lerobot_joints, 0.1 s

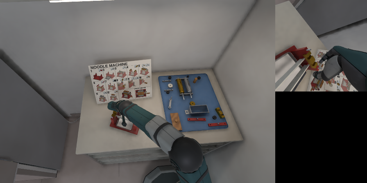R joints -5 27 99 14 -42, 677 41 151, 20 -38 -90, 80 60 -8, 21, tips 15 22 124, 15 72 126, 6 44 74. Torso joints 568. Base. Camera 267 179 1012, 43 -30 -85, -57 -82 0
{"j1.pos": -4.8, "j2.pos": 27.5, "j3.pos": 99.1, "j4.pos": 13.8, "j5.pos": -41.6, "grip.pos": 22, "thumb_x.pos": 15.0, "thumb_y.pos": 21.6, "thumb_z.pos": 124.4, "index_x.pos": 15.2, "index_y.pos": 71.9, "index_z.pos": 125.6, "middle_x.pos": 6.3, "middle_y.pos": 43.7, "middle_z.pos": 74.0, "t1.pos": 568.3, "forward.pos": 0.0, "left.pos": 0.0, "turn_left.pos": 0.0}

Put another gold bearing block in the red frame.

{"j1.pos": 0.3, "j2.pos": 24.4, "j3.pos": 103.0, "j4.pos": 11.6, "j5.pos": -34.2, "grip.pos": 22, "thumb_x.pos": 15.2, "thumb_y.pos": 21.6, "thumb_z.pos": 124.4, "index_x.pos": 15.1, "index_y.pos": 72.0, "index_z.pos": 125.6, "middle_x.pos": 6.3, "middle_y.pos": 43.7, "middle_z.pos": 74.1, "t1.pos": 568.3, "forward.pos": 0.0, "left.pos": 0.0, "turn_left.pos": 0.0}
